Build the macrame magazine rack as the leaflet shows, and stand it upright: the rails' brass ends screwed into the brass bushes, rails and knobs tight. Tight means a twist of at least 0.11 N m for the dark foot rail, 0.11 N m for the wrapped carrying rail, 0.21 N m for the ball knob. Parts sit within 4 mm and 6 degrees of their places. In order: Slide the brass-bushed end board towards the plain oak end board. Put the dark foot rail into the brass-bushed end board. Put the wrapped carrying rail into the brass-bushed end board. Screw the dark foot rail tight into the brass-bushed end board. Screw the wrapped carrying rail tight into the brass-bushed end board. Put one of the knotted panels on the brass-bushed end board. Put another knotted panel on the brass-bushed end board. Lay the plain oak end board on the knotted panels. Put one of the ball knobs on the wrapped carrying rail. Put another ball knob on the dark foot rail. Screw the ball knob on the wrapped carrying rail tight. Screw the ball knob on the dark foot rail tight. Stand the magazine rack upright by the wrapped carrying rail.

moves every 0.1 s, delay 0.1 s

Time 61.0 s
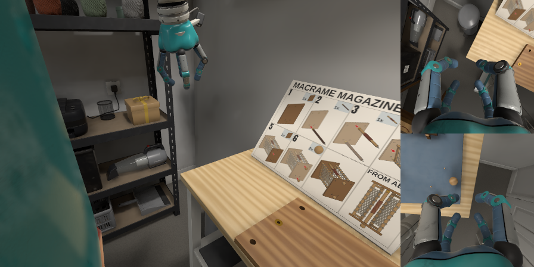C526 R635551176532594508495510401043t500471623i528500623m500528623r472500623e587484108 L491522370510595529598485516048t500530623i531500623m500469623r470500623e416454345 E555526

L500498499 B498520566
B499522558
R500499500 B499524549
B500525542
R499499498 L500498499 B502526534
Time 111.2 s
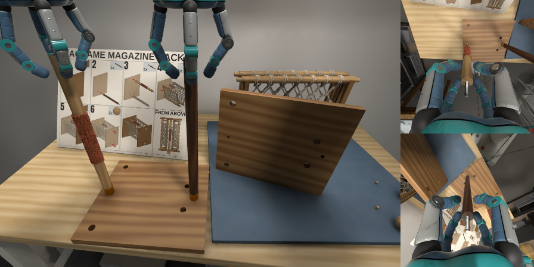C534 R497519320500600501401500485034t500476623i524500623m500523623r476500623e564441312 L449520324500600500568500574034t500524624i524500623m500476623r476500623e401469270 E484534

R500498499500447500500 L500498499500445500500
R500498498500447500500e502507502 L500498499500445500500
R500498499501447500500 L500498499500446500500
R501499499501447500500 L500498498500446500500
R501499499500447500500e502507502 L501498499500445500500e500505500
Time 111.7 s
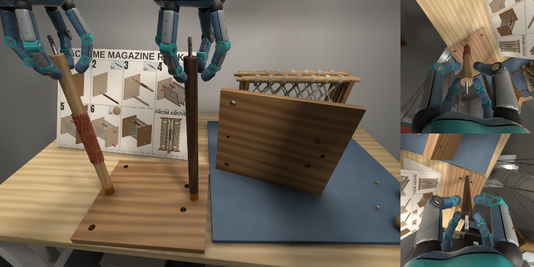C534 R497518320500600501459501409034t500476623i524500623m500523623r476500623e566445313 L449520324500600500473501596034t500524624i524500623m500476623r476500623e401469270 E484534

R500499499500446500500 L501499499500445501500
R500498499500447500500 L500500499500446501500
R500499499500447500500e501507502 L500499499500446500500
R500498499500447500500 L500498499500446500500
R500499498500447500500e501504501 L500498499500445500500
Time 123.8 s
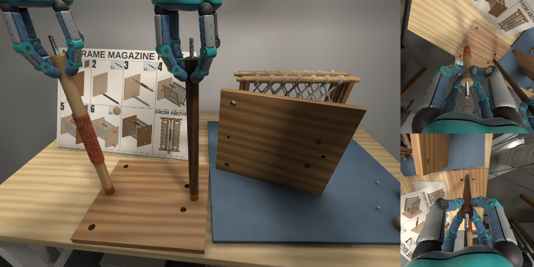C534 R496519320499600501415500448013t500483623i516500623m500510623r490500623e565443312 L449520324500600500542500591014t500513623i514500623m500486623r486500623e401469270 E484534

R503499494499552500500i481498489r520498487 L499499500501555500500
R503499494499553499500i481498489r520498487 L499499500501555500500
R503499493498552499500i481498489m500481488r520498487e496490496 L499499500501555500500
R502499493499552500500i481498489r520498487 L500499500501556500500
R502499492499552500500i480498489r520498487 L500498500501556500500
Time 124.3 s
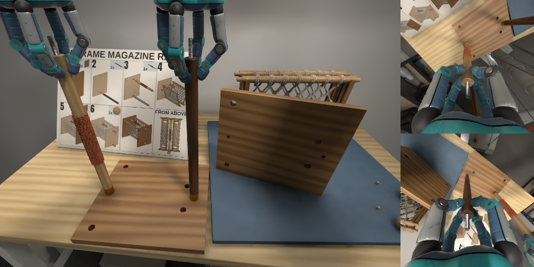C534 R496519321499600502409499541013t500484623i516500623m500511623r490500623e563439310 L449520324501600499599500510014t500514623i514500623m500486623r486500623e401469269 E484534

R502499492499552500500i480498489r520498487e495490496 L500498500501556500500
R501499494499552500500i480498489r520498487e494489495 L501499500501556500500
R501499494499552500500i480498489r520498487e493489494 L501499500501556500500
R500499494499552501500i480497489r519498488e493489494 L501499500500556500500
R500499495499552501500i480497489r519497488e492489494 L501499500500556500500
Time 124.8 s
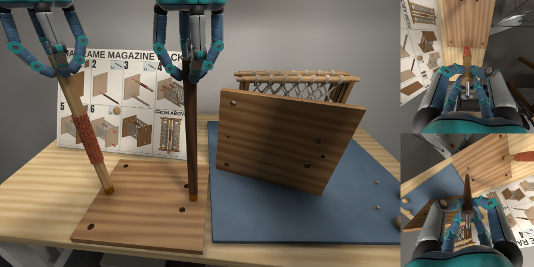C534 R497519320500600502484498599013t500484623i517500623m500511623r490500623e561433308 L449520324500600500559500419014t500514623i514500623m500487623r486500623e400468269 E484534

R499499495499552500500i480497489r519497488e491489493 L501499500500555500500
R499498497499552500500i479497489m500481489r519497488e490489493 L502498499500556500500
R499498497500552501500i479497489r519497488 L502498499500556500500
R499498498500553501500i479497489r519497488 L502498499500552500500
R499498499500552500500i479497488r519497488e488488490 L502498498500533500500
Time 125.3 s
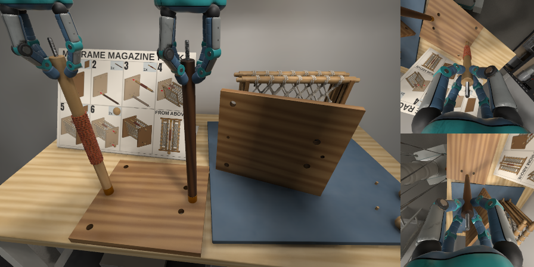C534 R497520319500600501573500569013t500484623i517500623m500510623r490500623e556427305 L448521324500600499461499408014t500514623i514500623m500487623r487500623e401468270 E484534

R499498500500549500500i479497488r519497488
R499498500501530500500i479497488m500482489r519497488
R500498500500511501500i479497488r519497488
Ri479497488r519497488
Ri479496488r519497488
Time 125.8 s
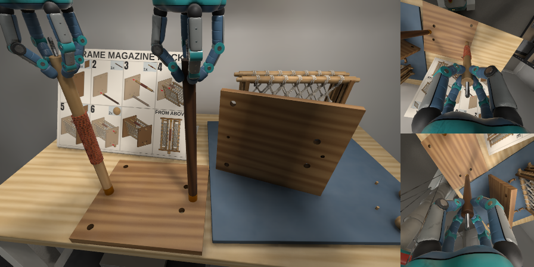C534 R497520319500600500598500518013t500484623i517500623m500510623r490500623e552423301 L449520324500600500444499417014t500514623i514500623m500487623r487500623e401468270 E484534

R499498499501499500500t500512494i484498492m500486492r515498491 Lt500488494i483500491m500516491r516500491
R499498499501498500500t500504499i494499498m500495498r505499498 Lt500496498i494500497m500506497r506500497
R499498499500496500500t500499500i501500500m500501500r499500500 Lt500501500i501500500m500499500r499500500
R499499499500492500500t500498500i502500500m500502500r498500500 L501498499500499499500t500502500i502500500m500498500r498500500
R499499499500486500500t500497499i503500499m500503499r497500499 L501499499500497499500t500503500i503500500m500497500r497500500
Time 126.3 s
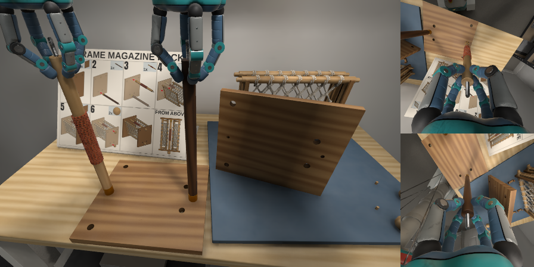C534 R497519320500600501597500522017t500482623i519500624m500512624r488500623e552423301 L449520324500600500444499417017t500516624i515500624m500485623r484500624e401468270 E484534

R500499499500471500500t500496499i504500499m500503499r496500499 L500499499500492500500t500504500i504500500m500496500r497500500
R500499499500458500500t500493500i509500500m500513499r487500500e508509507 L500499499500485500500t500508500i508500500m500492500r492500500
R501499499500452500500t500495500i506500500m500514499 L500499499500470500500t500506500r494500500
R500498499500451500500i503500500m500510500 L500498499500456500500
R500498499500451500500t500499500m500503500e508511507 L500498499500449501500
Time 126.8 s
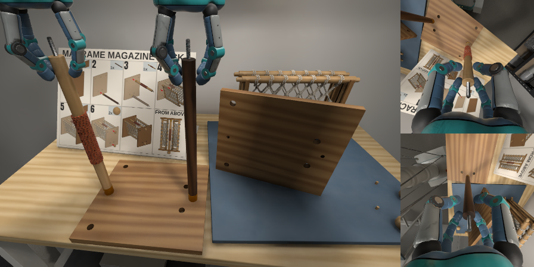C534 R496519319500600501562500578036t500475623i526500623m500524622r477500623e556427304 L449520324501600499476500403033t500524624i522500623m500478623r477500624e400468270 E484534

R500499499500452500500i499500500 L501498499500448501500
R500499499500452500500 L500499499501448500500
R500499500501451500500e506510506 L500498499501448500500
R500499500501451500500 L500498499500448500500
R500499499500451500500 L500498499500447500500e500503500
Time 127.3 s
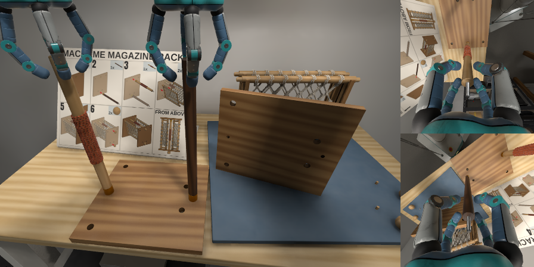C534 R496519320500600501476499597038t500475623i525500623m500526622r474500623e560433308 L449520324500600500566500425034t500524624i524500624m500476623r476500624e400468270 E484534

R501499499500451500500m500500501e505511505 L500499499500447500500
R501498499500451499500 L500499499500448500500
R499497499500451500500e503507504 L501498499501448500500
R500500499500451500500 L501499498501447500500e500506500
R500499499501451500500 L500498499500447500500
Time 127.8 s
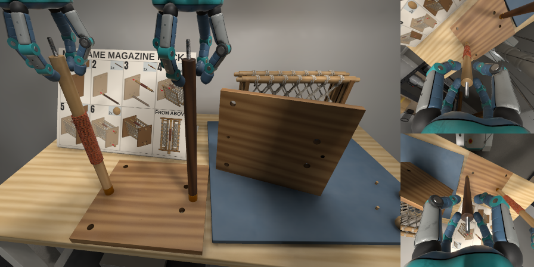C534 R496519320500600500408500540038t500475623i525500623m500526623r474500623e563439311 L449520324500600500599500514034t500524624i524500624m500476623r476500624e401469270 E484534

R500499499501454500500 L500499499500448500500
R500499499500471500500 L500499499500448500500
L500498499500451500500
L500498498500469500500
R500499499500500500500
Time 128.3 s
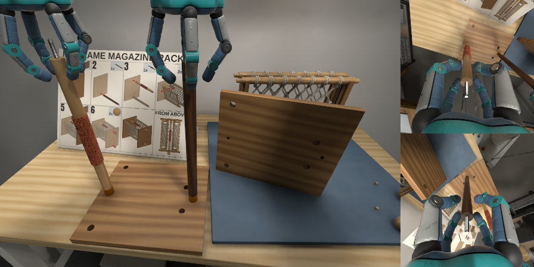C534 R496520320500600501401500488038t500475623i525500623m500526623r474500623e564443312 L449521324500600500549500587034t500524624i524500624m500476623r476500624e401471270 E484534

L500498499500498500500
hold
hold
R500498499t500503500i497500500m500495500r504500500 L501499499t500495500i495500500m500505500r505500500
R499497500t500504500i496500500 Lt500494500i494500500r506500500
Rt500504500i496500500m500494499r504500500 Lt500494500i494500500m500505500r506500500
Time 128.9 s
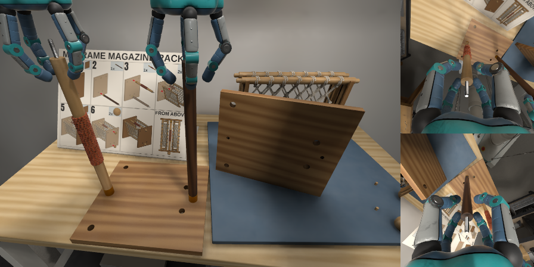C534 R496520320500600501401500488036t500475623i525500623m500525623r475500623e564443312 L449521324500600499545500589033t500523624i523500624m500477623r477500624e401471270 E484534

Rt500504500i496500500m500494499r505500500 Lt500494500i494500500m500506500r506500500
R500499499t500504500i496500500m500495500 Lt500494500i494500500m500506500r506500500
Rt500504500i496500500m500496500r505500500 Lt500494499i494500499m500506499r507500499
Rt500504500i496500500m500496500r505500500 Lt500497499i498500499m500502499r507500499
Rt500504500i495500500m500495500r505500500 Lt500494497i492500496m500508496r508500496
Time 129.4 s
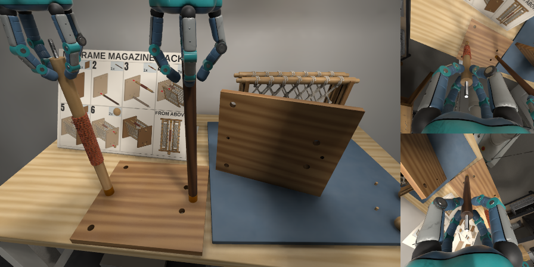C534 R496520320500600501401500488022t500482623i519500623m500517623r481500623e564443312 L449521324500600500545500589017t500514624i516500624m500484624r485500624e401471270 E484534

Rt500499500i495500500m500495500r505500500 Lt500487493i480500489m500519490r518500489
R500499499500503500500i495500500m500497500r505500500 Lt500483490i475500485m500523486r522500485
R500499499500519500500t500505498i494500497m500494497r506500497e497494497 Lt500484491
R501499499500537500500t500514494i483500490m500483490r518500490 Lm500522487r521500487
R501499499500546500500t500520489i473500481m500474481r527500481 Li477500486
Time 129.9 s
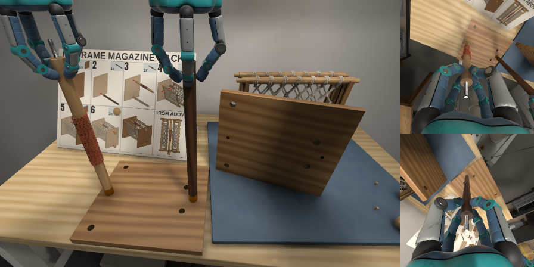C534 R495520320500600501400500500017t500483623i515500624m500513623r486500624e563441312 L449521324500600499545500589014t500513623i515500623m500485623r487500623e401471270 E484534

R500499499500547500500t500520488i472500480m500472479r528500479
R500499499500547500500t500520488m500473480e494491496
R500499499500548500500r527500480
R500499499500548500500m500473481
R500500499500546500500e495491496
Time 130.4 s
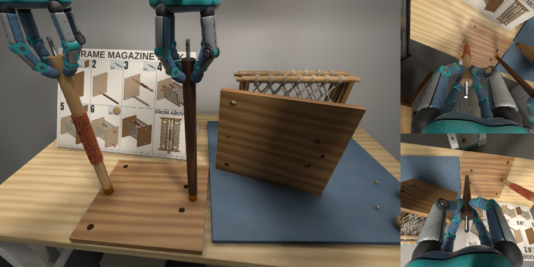C534 R496520320500600501436499577014t500485622i514500622m500512622r487500622e561437310 L449520324500600499545500589014t500513623i515500623m500486623r487500623e401470270 E484534

R500500498500539501500
R499500498500531500500
R500500499500523500500
R500500499500516500500
R499500499500508500500
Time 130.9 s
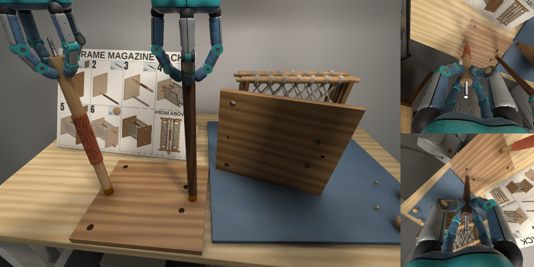C534 R496520320500600501497499600013t500485622i514500622m500512622r487500622e559434308 L449520324500600499545500589014t500513623i515500623m500485623r487500623e401471270 E484534

hold
hold
R499500499501505501500
R499500499501510501500i473501482r527501481
R499500499500511500500e496496497
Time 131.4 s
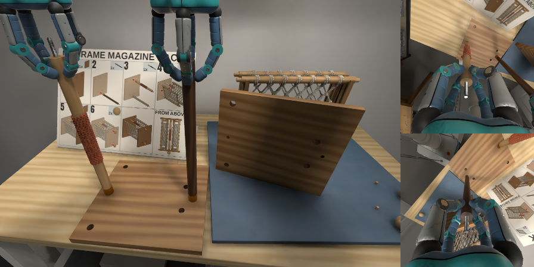C534 R496520321500600501507499600014t500485622i514500622m500512622r487500622e559433308 L449520324500600500545500589014t500513623i515500623m500485623r487500623e401471270 E484534

R499500499500511500500
R499500499500507500500 Lm501522487
Lm501522487
Lm501521487
Lm501522487
